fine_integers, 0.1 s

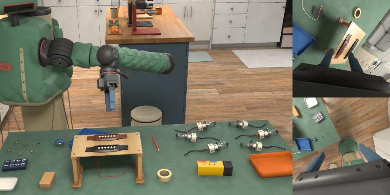R 538 70 384, 0 0 -100, 0 -100 0, 110. L 601 610 226, 54 13 -83, 73 43 53, 48. Camera 1779 875 834, -90 -10 -43, -11 99 0
53848,6985,38367,31399,-3,-35,11000,60052,60979,22623,13815,22847,5608,4806

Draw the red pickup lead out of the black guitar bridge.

53868,6998,38352,31405,-4,-19,11000,59856,59788,20304,16607,19599,8080,3706
